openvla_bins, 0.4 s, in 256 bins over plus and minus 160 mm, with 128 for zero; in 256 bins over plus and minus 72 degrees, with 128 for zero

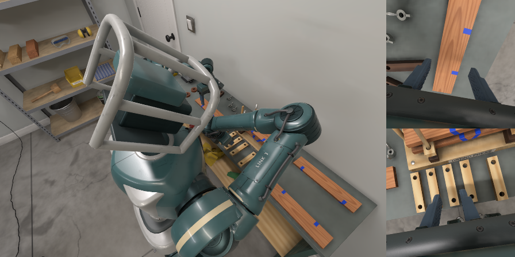R 163 52 828, 51 31 80, 54 61 -58, 34. L 88 -163 1010, 11 64 76, -84 47 -28, 70. Base. Camera 750, -11 -64 -76

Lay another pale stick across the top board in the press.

132 145 147 127 128 128 78 128 128 128 128 128 128 162 128 128 128
